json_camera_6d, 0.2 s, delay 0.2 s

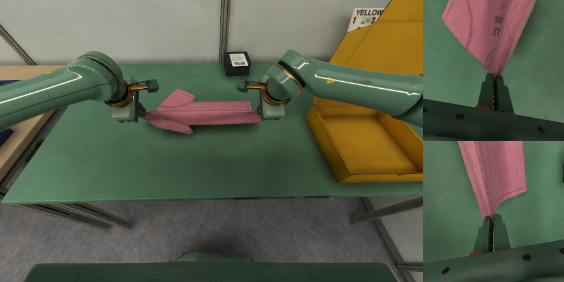R 159 -100 531, 1 15 99, -3 -99 15, 5. L -226 -94 527, 0 15 99, 2 99 -15, 4. Base. Head 0 54. Camera 502, 0 -58 -81
{"right": {"position": [0.159, -0.100, 0.531], "rotation": [-1.000, 0.026, 0.004, -0.026, -0.988, 0.150], "gripper": 0.005}, "left": {"position": [-0.226, -0.094, 0.527], "rotation": [1.000, -0.023, 0.007, 0.024, 0.989, -0.149], "gripper": 0.004}, "base": [0.000, 0.000, 0.000], "head": [-0.002, 0.949]}

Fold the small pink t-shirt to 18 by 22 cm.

{"right": {"position": [0.160, -0.065, 0.533], "rotation": [-1.000, 0.026, 0.003, -0.026, -0.991, 0.134], "gripper": 0.006}, "left": {"position": [-0.226, -0.060, 0.529], "rotation": [1.000, -0.019, 0.013, 0.020, 0.992, -0.125], "gripper": 0.005}, "base": [0.000, 0.000, 0.000], "head": [-0.005, 0.948]}
